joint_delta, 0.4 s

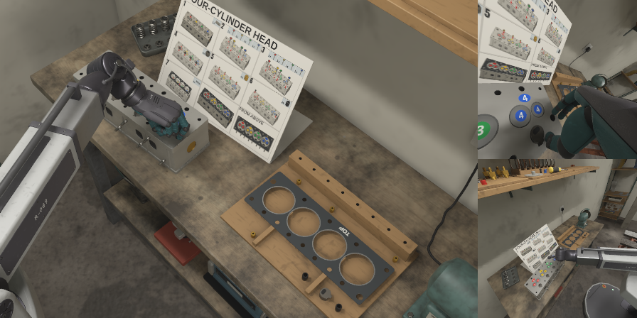R joints -43 86 99 -42 -86 83, 568 312 127, 0 -13 -99, 78 -62 8, 32, tips 15 24 122, 24 71 123, 6 72 123, -9 31 78, -18 32 71. Torso joints 708. Base. Camera 266 -555 1274, 29 51 -81, 87 -50 0

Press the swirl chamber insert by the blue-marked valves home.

R497500500500498502499t500500500i500501500m500500500r500500499l500500501
